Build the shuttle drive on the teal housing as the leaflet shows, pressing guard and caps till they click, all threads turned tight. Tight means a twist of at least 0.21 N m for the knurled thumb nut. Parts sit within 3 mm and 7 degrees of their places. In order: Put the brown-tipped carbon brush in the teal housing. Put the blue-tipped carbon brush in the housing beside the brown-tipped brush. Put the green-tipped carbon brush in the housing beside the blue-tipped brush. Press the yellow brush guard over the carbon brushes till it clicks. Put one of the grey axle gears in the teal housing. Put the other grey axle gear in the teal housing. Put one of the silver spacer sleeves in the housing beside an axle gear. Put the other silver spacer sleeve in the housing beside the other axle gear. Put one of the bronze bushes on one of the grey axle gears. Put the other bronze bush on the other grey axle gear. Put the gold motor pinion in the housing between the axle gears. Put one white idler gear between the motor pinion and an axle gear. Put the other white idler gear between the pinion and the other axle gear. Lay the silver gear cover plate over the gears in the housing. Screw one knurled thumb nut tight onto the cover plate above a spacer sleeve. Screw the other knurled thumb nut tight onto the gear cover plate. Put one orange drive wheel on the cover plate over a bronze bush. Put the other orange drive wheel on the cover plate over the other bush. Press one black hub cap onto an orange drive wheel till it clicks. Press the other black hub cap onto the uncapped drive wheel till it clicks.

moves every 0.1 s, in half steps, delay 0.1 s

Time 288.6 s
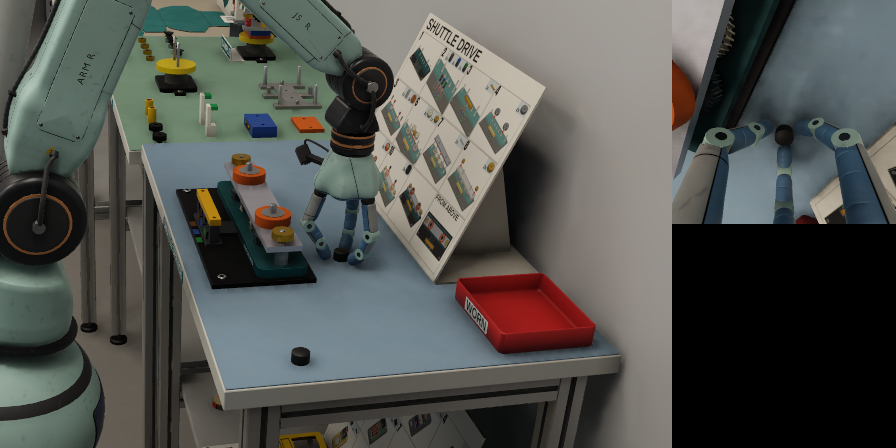C524 R512656582500600500596500528024t500480647i518510647m482511647e445545557

Rt500506500i495497500m505497500
Rt500506500i495497500m505497500
R500502500t500502499i498498499m502499499
Rt500507496i490494494m510494494
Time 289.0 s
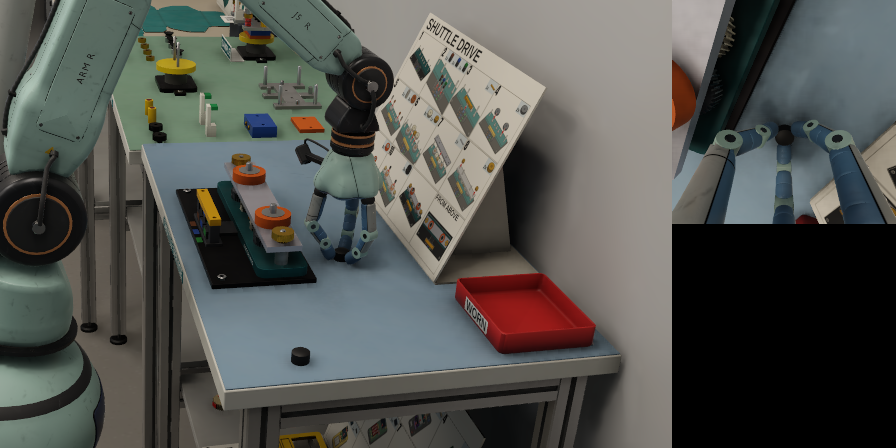C524 R512656582500600500596500528018t500484648i515509648m484509648e445545557

Rt500513492i483490489m517490489
Rt500516491i479488487m521488487
Rm520489488
R500492500i481488488
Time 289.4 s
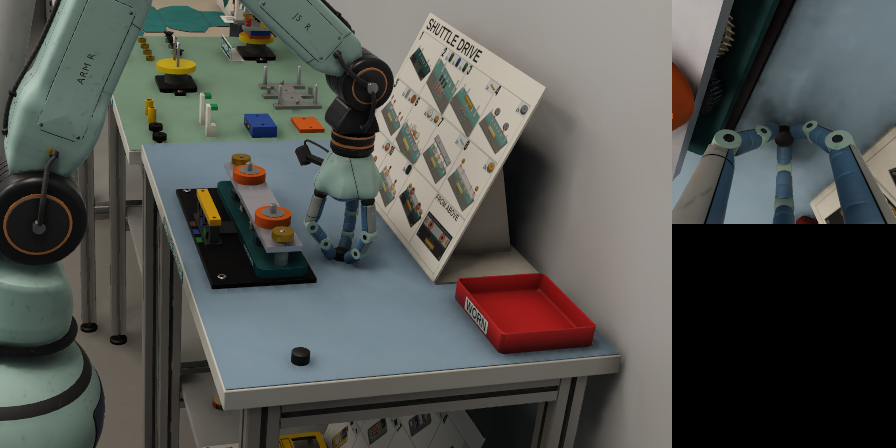C524 R512657582500600500596500528015t500485646i513508646m486509646e446545557

R502480501m519488488
R498460503
R494436505
R485422514
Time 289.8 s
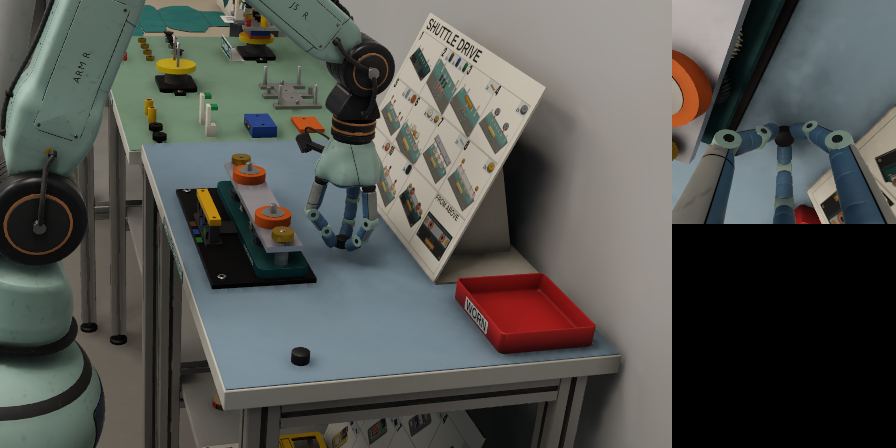C524 R512650583500600500596500528015t500485646i513508646m486509646e443544557

R473420528
R461432541
R448450554
R436468563
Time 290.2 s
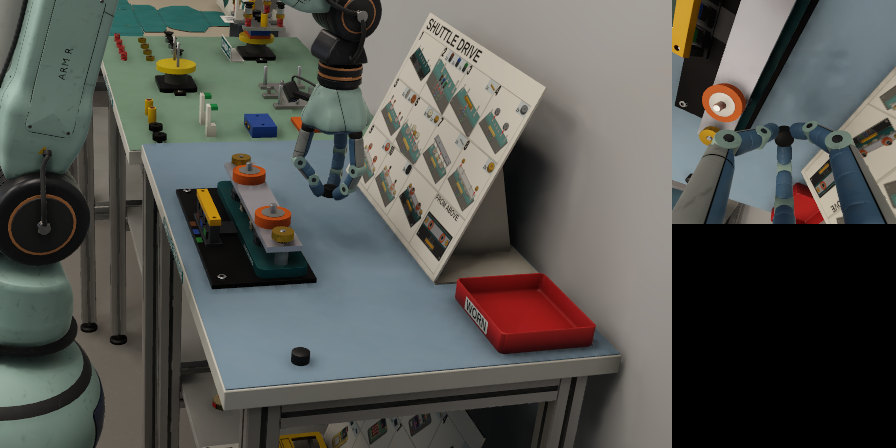C524 R505634590500600500596500528015t500485646i513508646m486509646e434541553

R430484568
R429496570
R432500569
R433502568
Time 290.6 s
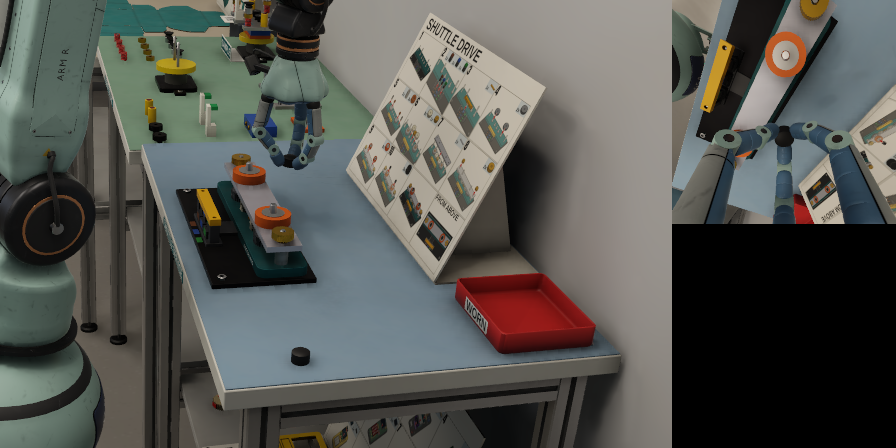C524 R488631606501600499596500528015t500485646i513508646m486509646e429540550

R433502563
R448508549
R469518530
R487518515
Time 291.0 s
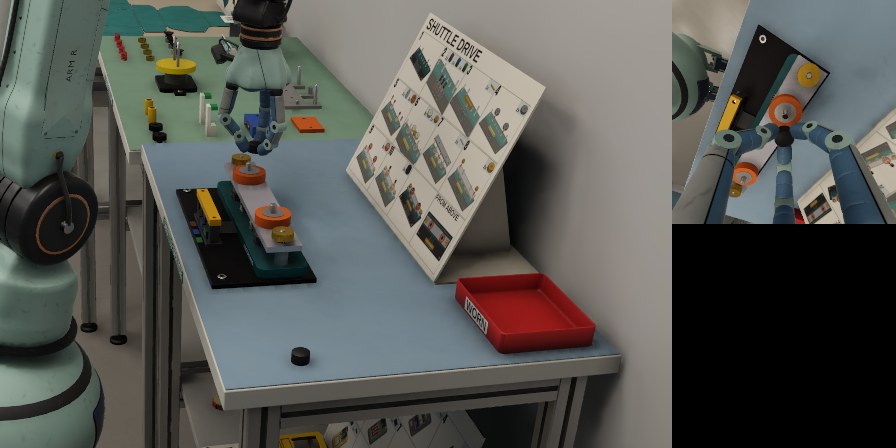C524 R477632617500600500596500528015t500485646i513508646m486509646e430540550

R497508505
hold
hold
hold
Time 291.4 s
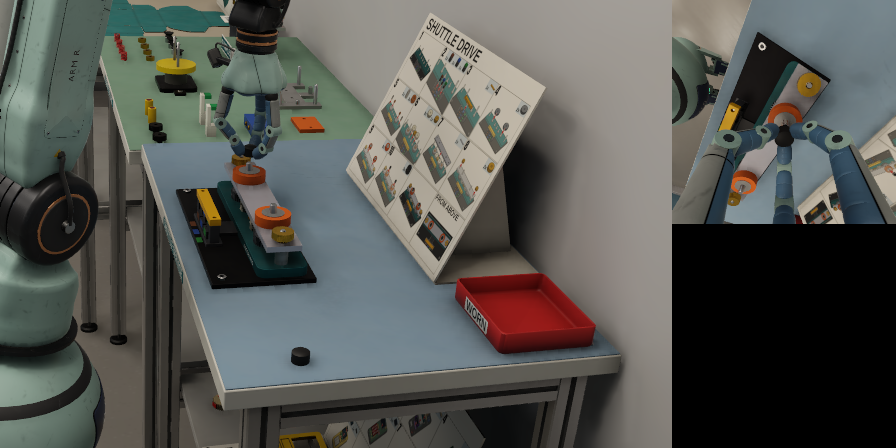C524 R476633617500600500596500528015t500485646i513508646m486509646e431540551

hold
R499506502501500496500
R498510503501500491500
R497512500
R500512500500500497500
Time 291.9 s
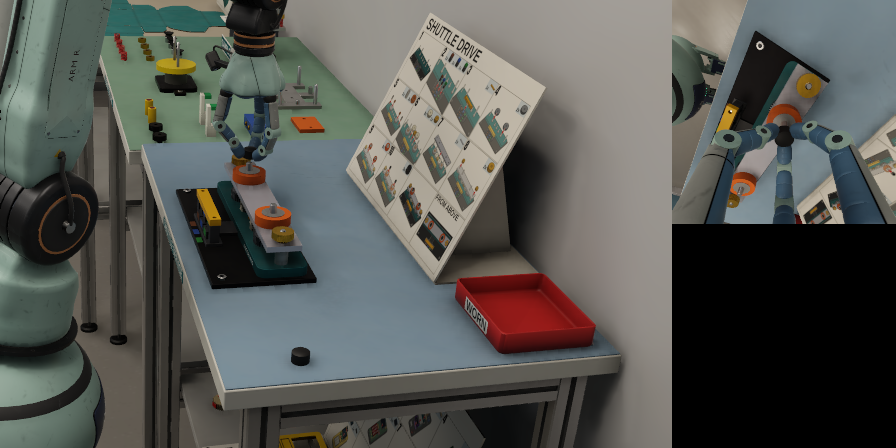C524 R476635618503600501596497528015t500485646i513508646m486509646e430540550

R500514500m518487488
R500512500
R500508500
hold
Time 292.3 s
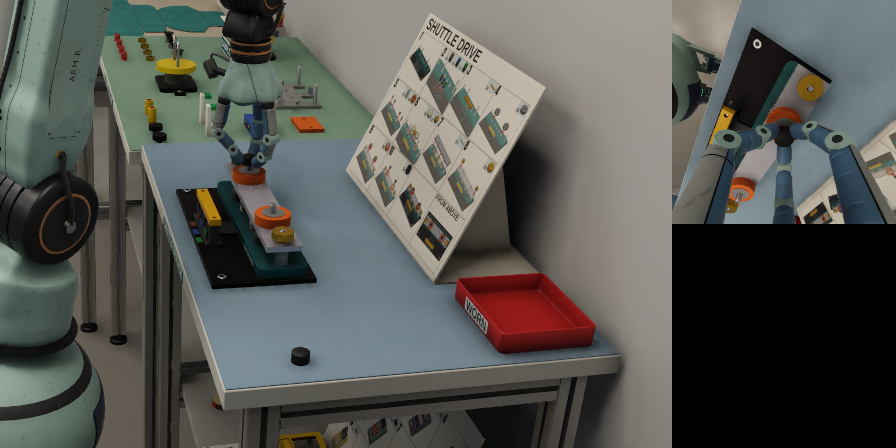C524 R476638618504600501596496528015t500485646i513508646m486508646e431541551

hold
hold
R500504500t500522487i474483480m527483480
R500508500t500525485i471481476m530481476
R500510500i470481476
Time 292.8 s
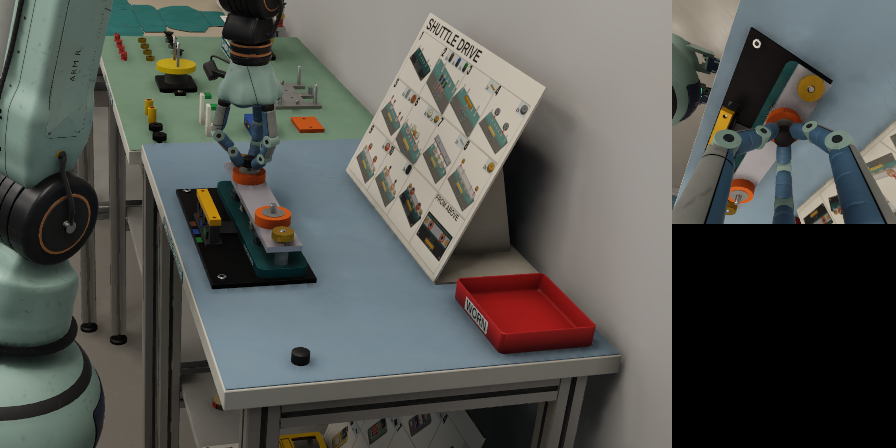C524 R476638618504600501596496528015t500485646i513508646m486508646e431541551

R500510500t500525484i471481476
R498510499
R498512499
R500512500
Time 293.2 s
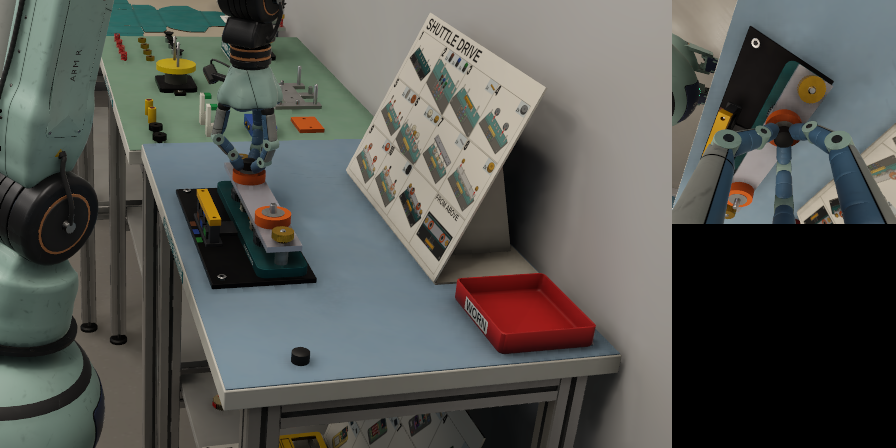C524 R476639618504600501596496528014t500486645i512509645m487508646e431541552

R501512498
hold
hold
R498508499
R498502499
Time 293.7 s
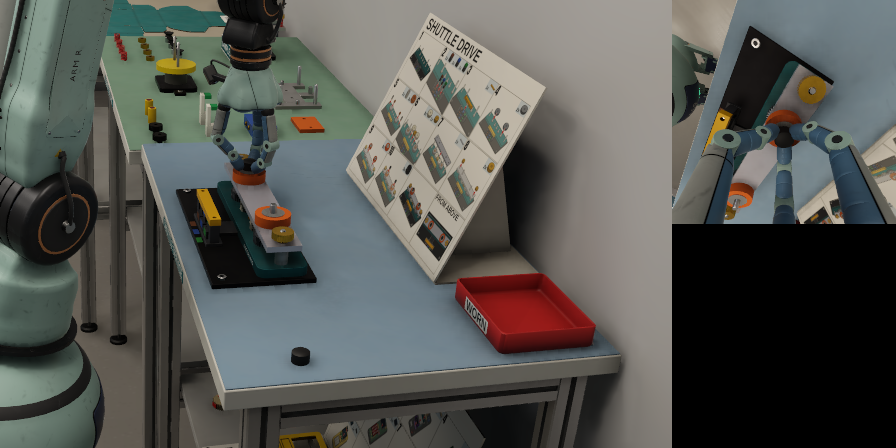C524 R476639618504600501596496528014t500486645i512509645m487508645e431541552

R498498499
R500494497
hold
R498494499
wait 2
Rt500513494i484489490m516489490
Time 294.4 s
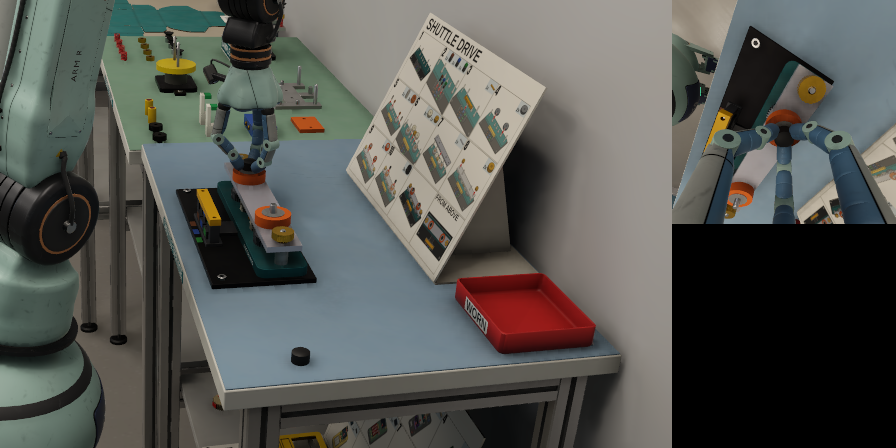C524 R476639618504600500596496528014t500485645i513508646m487508646e431541551

Rt500501500i499500500m501500500
Rt500498500i502501500m498501500
Rt500496500i503502500m497502500
Rt500494499i505502499m495502499
Rt500493500i506502500m495502500
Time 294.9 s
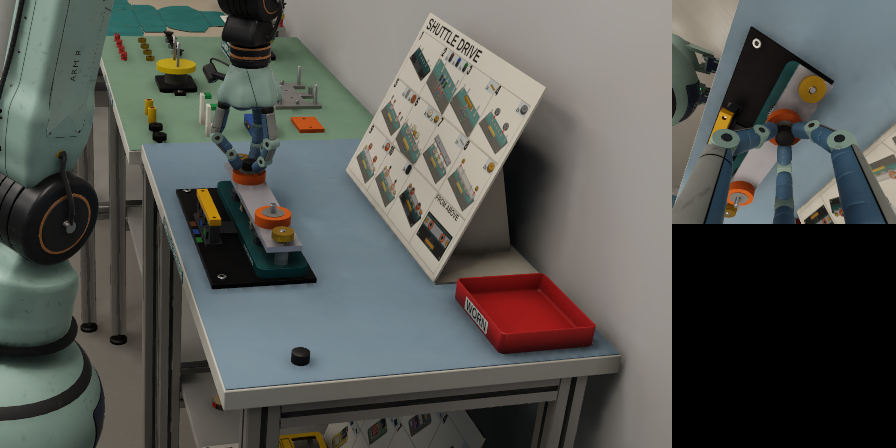C524 R476639618504600501596496528021t500482646i516511646m484510646e431541551

Rt500496500
Rt500498501i502501501
R502492501
R502480501
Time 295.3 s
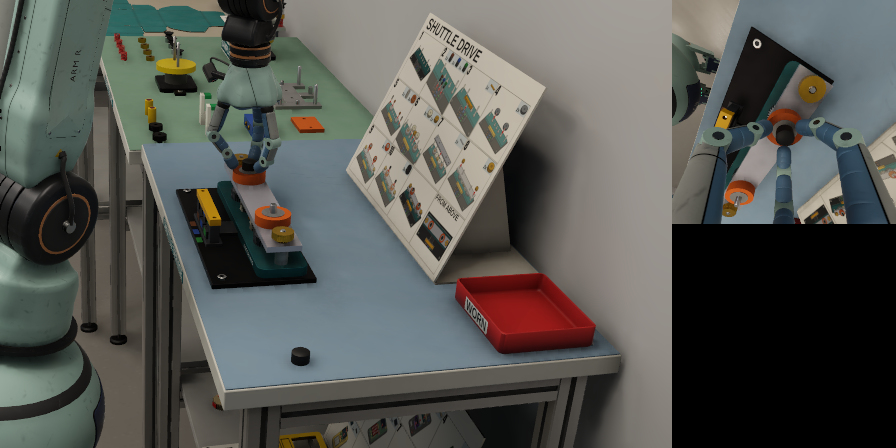C524 R476638618504600500596496528031t500476646i521512647m480512646e431541551

R506472485
R514472456
R522480430499500502500
R528494412
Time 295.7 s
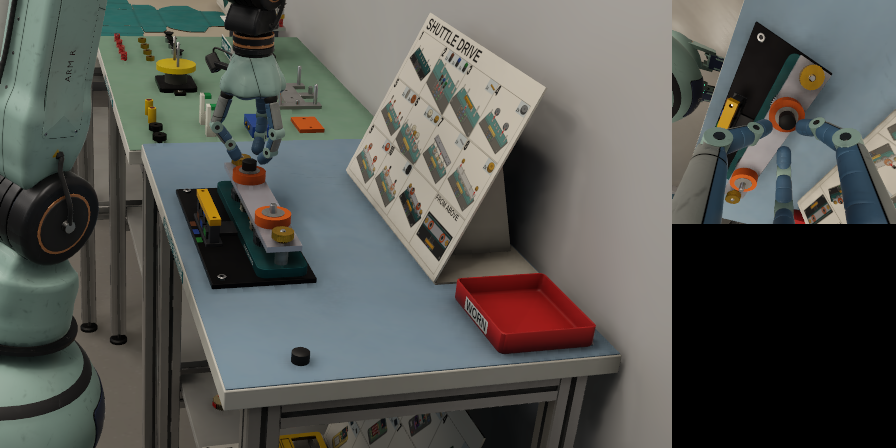C524 R478633614504600501596496528031t500476647i521512647m479512646e428540547

R532504405
R533508401500500500500
R533510401499500502500
R532508403
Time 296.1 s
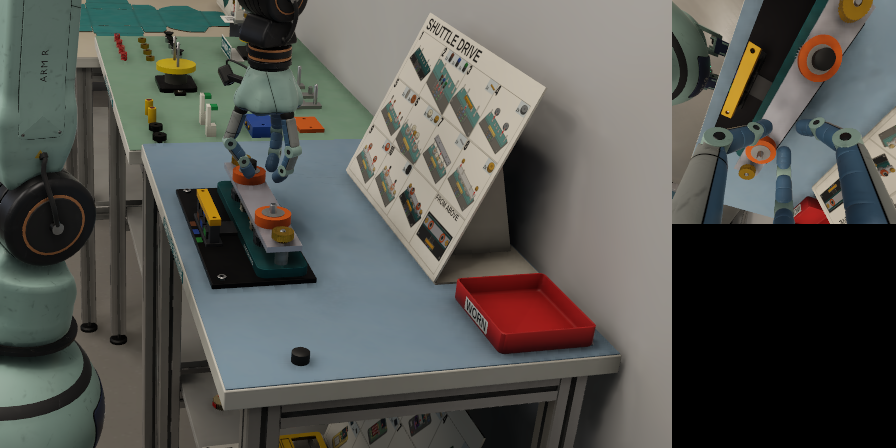C524 R484633593503600501596497528031t500476647i521512647m479512646e419539543

R534508399
R533508401
R533510401
R533510401497500500500
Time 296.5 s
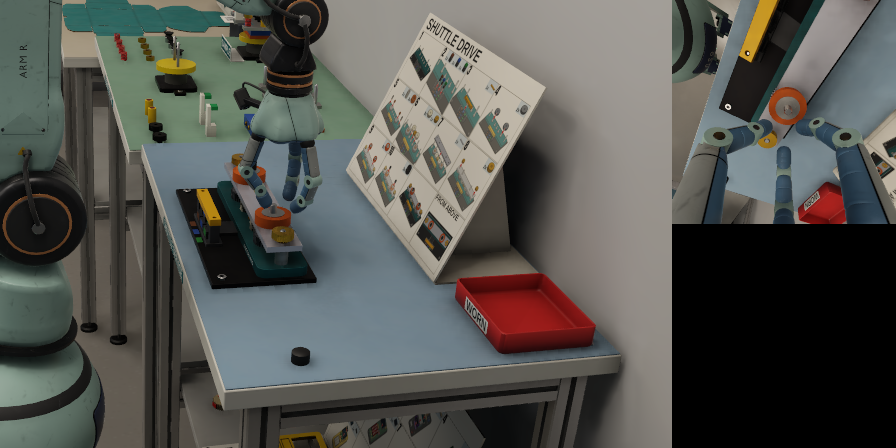C524 R492635569502600501596498528031t500476647i521512647m479512646e414539549

R533510401
R533510398
R529510396
R525512398497500500500
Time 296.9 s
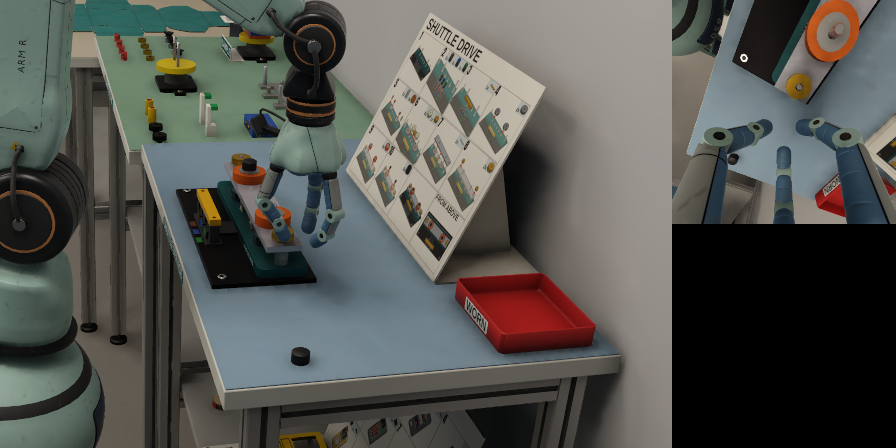C524 R499637550501600501596498528031t500476647i521512647m479512646e419539553

R518516398
R512518396
R500522402
R488528406499500502500
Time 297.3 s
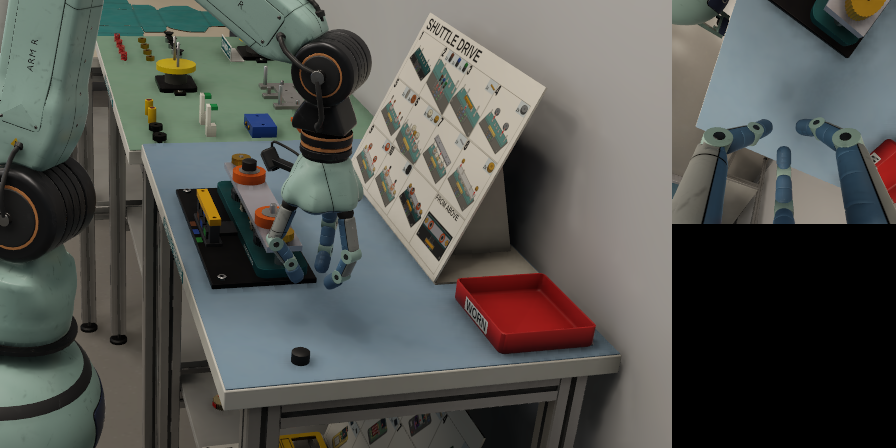C524 R503641524501600501596499528031t500476647i521512647m479512646e431541553

R486534429
R491538464
R496530488
R500514497
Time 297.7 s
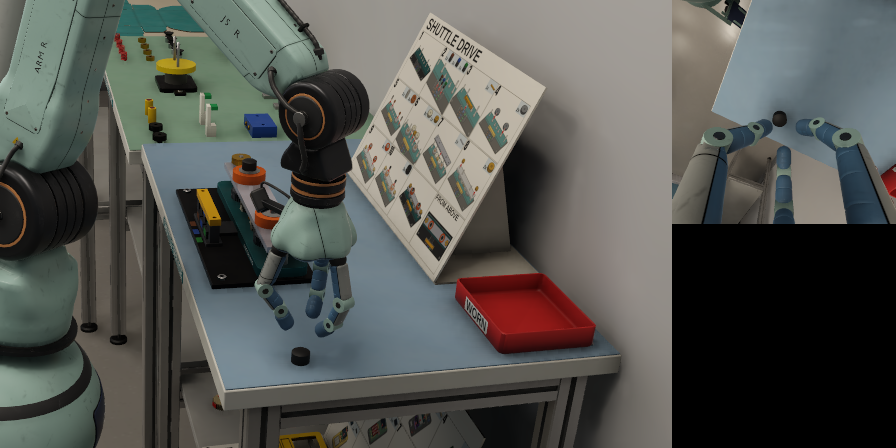C524 R500647512500600501596500528031t500476647i521512647m479512646e436542550

hold
hold
hold
hold
R497510500
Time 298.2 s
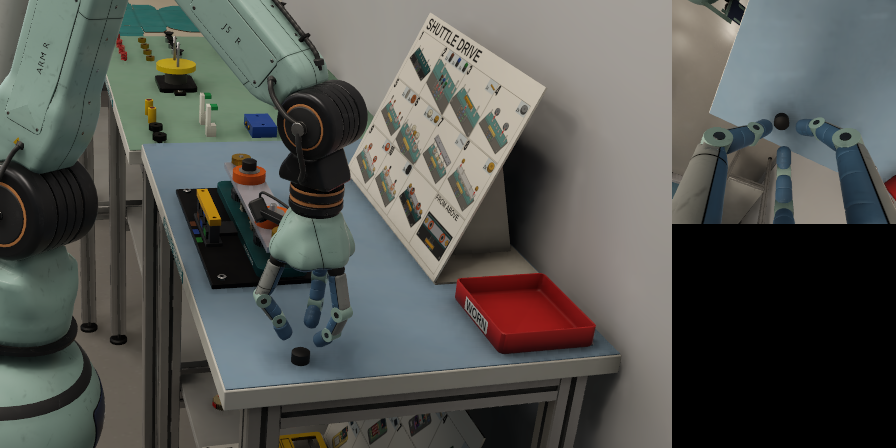C524 R500649512500600500596500528031t500476647i521512647m479512646e437542550

R496520499
R496528499
R496530499500502500500
R498526499
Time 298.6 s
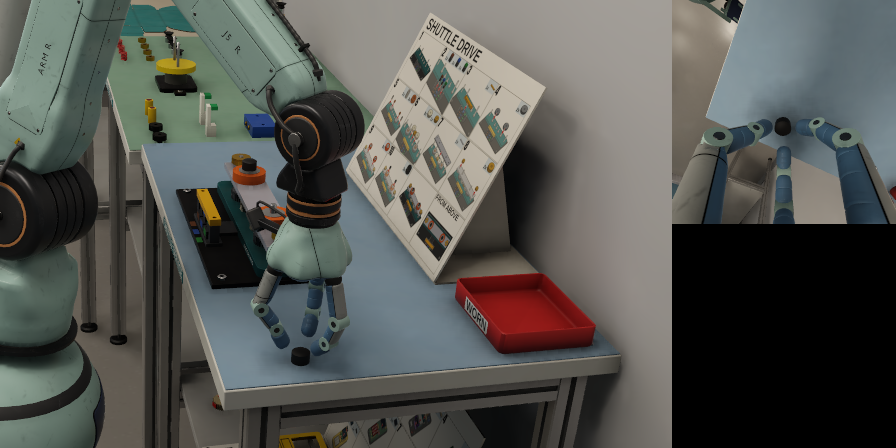C524 R500654512500600500596500528031t500476647i521512647m479512646e439542549

R500518500
R500508500
hold
hold
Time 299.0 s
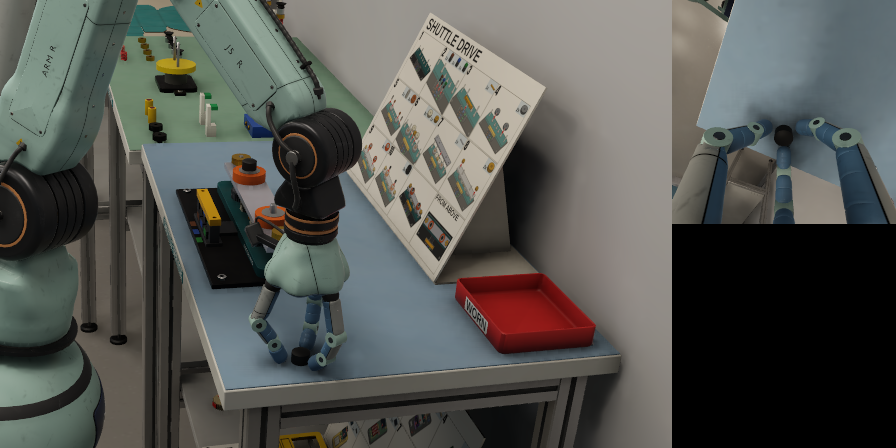C524 R499657512500600500596500528031t500476647i521512647m479512646e440543548

Rt500505500i495497500m504498500
hold
Rt500505500i495497500
Rt500505500i495497499m504498500
Rt500505500i495497499m504498500
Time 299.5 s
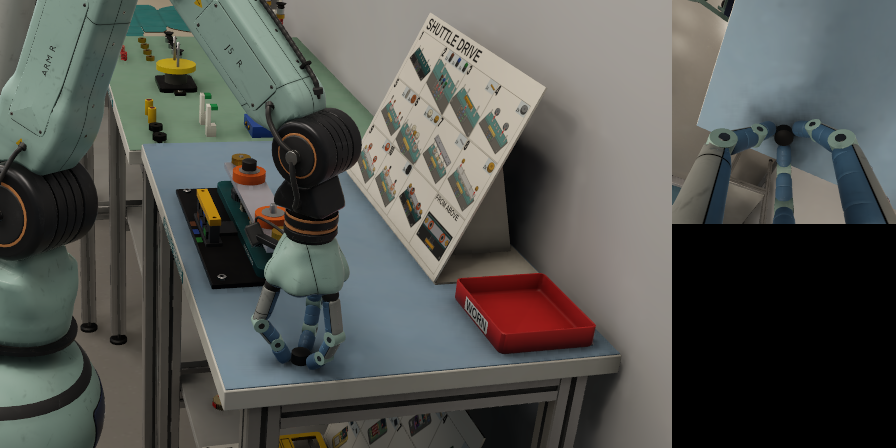C524 R499657512500600500596500528022t500482647i516509647m483510646e440543548

Rt500505500i495497500m504498500
Rt500503498i495497498m504497498
Rt500509495i488493493m512493493
R500502500t500515492i481489487m519489488
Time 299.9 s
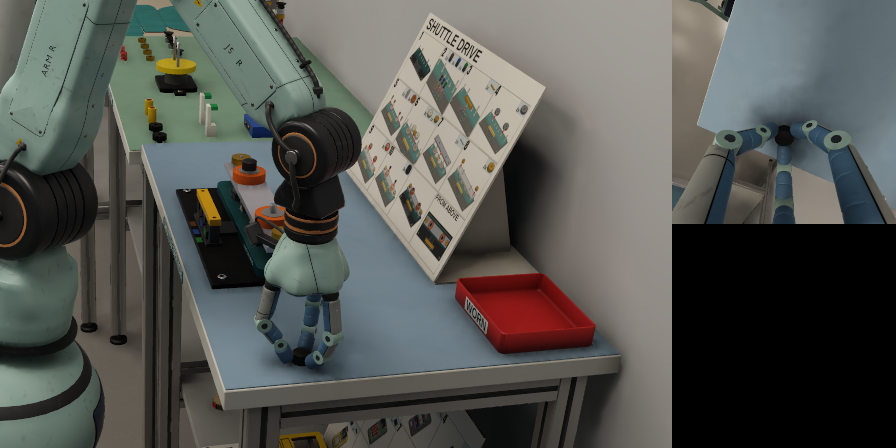C524 R499656512500600500596500528018t500484647i514509648m484509647e440543548

Rt500516492i480489487m520489488
R500492500t500515492i481490488m519490489
R499474502
R499462522
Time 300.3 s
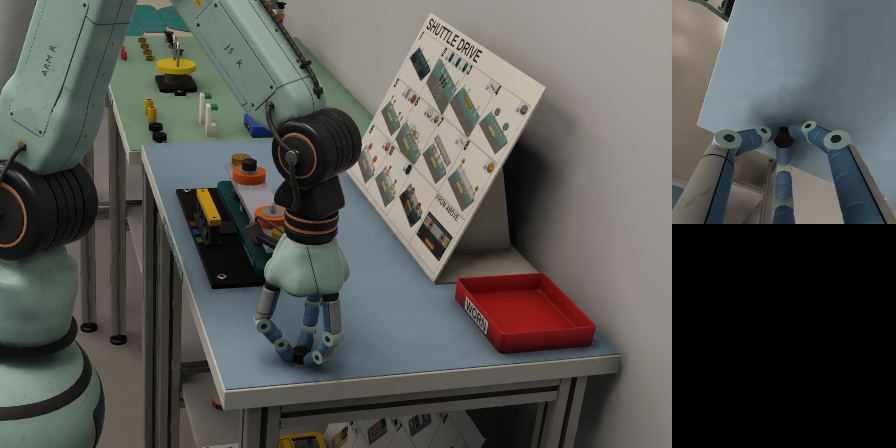C524 R500656512500600500596500528015t500485646i512507646m485508646e440543548

R497460557
R493462586
R491466599
R490468605
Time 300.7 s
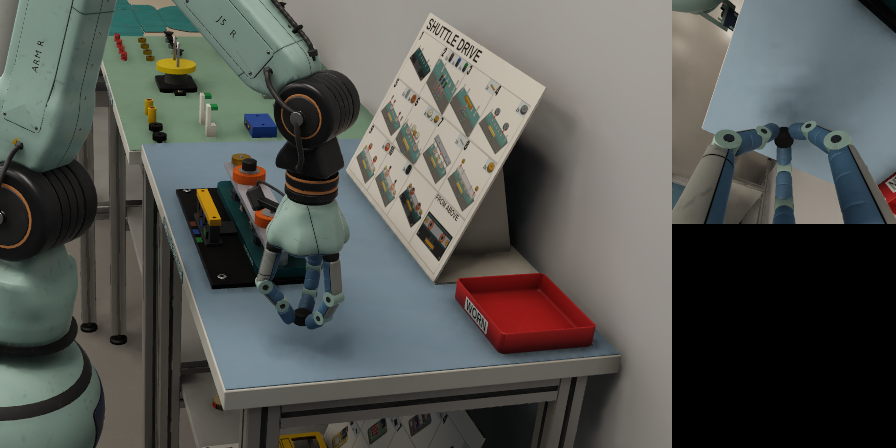C524 R499648523500600500596500527015t500485646i512507646m485509646e431541553

R485468604
R481466607502500501500
R478466607
R477466602502498501500
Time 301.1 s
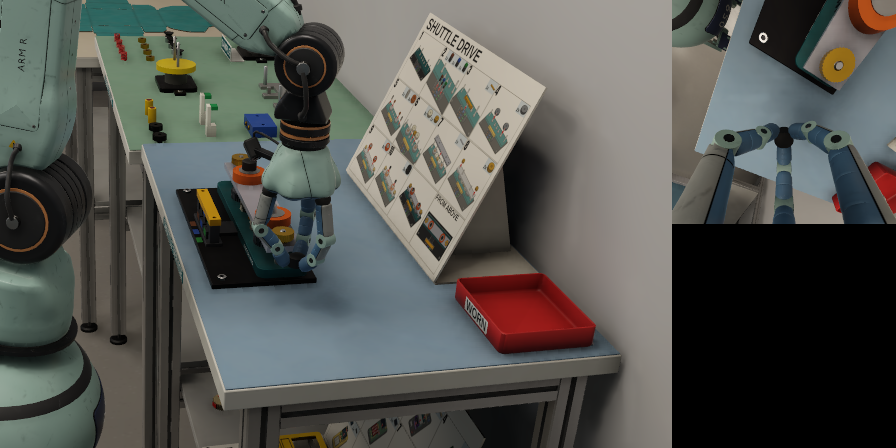C524 R495640546500600499596500527015t500485646i512507646m485509646e418539553

R476464603
R477466602502500501500
R477468602
R481486579
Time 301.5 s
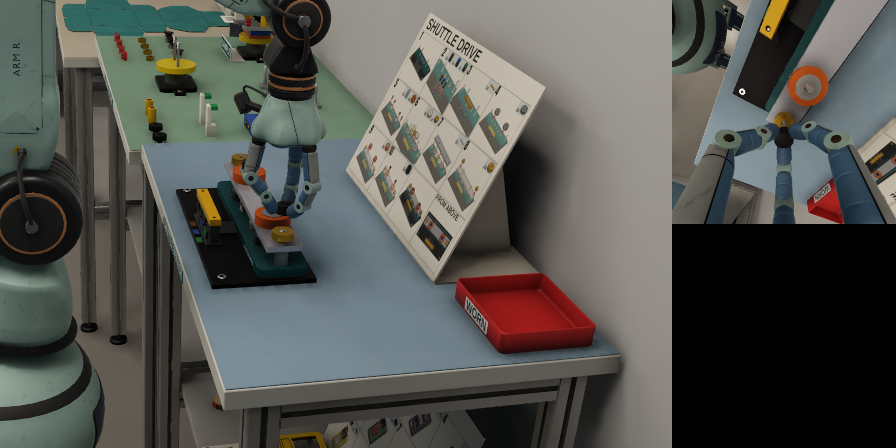C524 R490633568501600498596500528015t500485646i512507646m485509646e412539547

R489512546
R496524519m519489488
hold
hold
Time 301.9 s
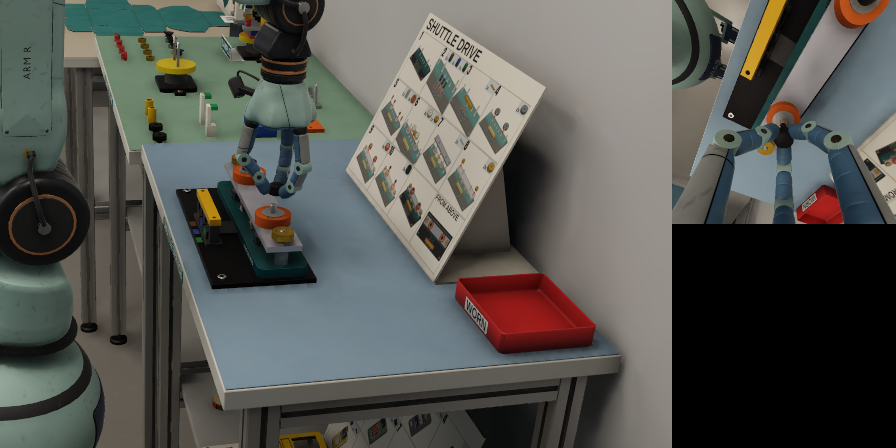C524 R488633579500600499596500528015t500485646i512507646m485509646e415539544

hold
R499500502
hold
hold
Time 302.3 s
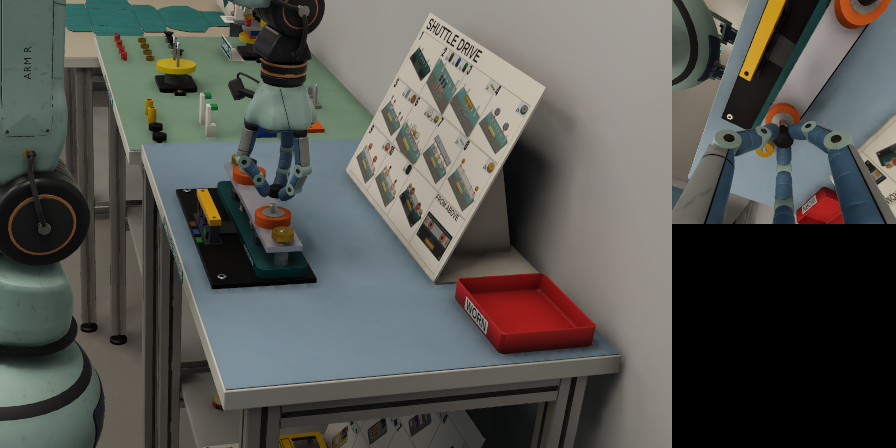C524 R488634580500600500596500528014t500485646i512507646m485509646e415539545

hold
R498506499503500500500
R496510499504500501500
R496512499
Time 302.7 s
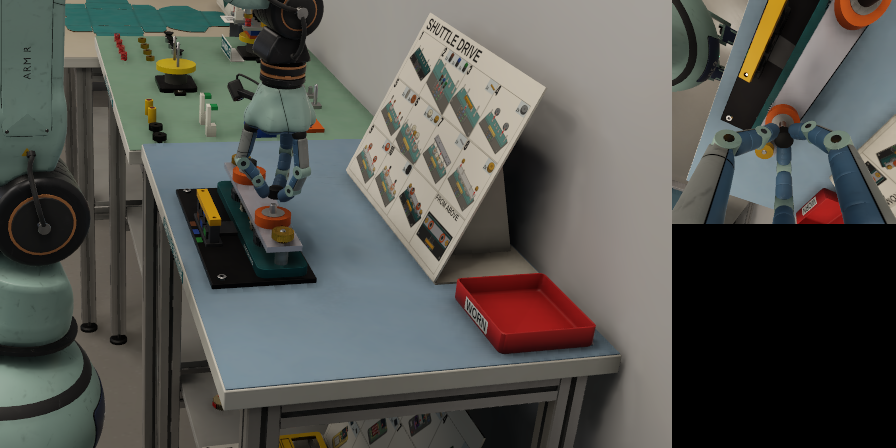C524 R487634580500600501596500528014t500485646i512507646m485509646e415539544

R497514500
R500514500
R502512501i481491489
R500508500
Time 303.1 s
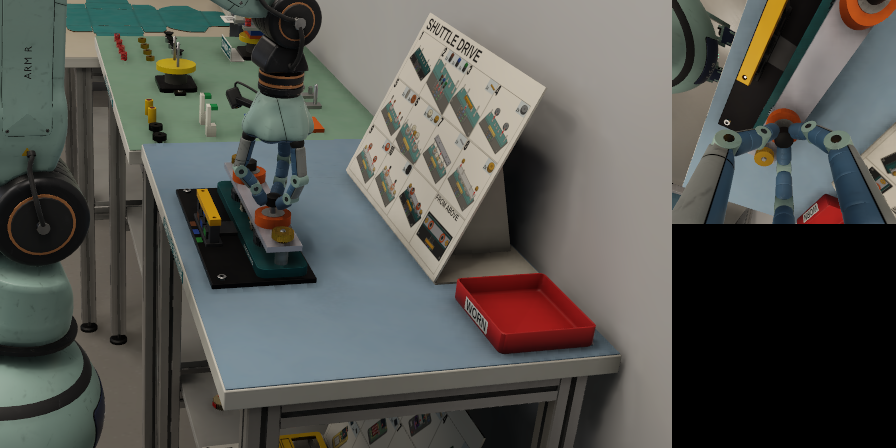C524 R487638580500600502596500528014t500485646i512507646m485508646e416539545

hold
hold
hold
R500504500t500520488i473486481m527484480
R500510500t500523486i470484477m531482476
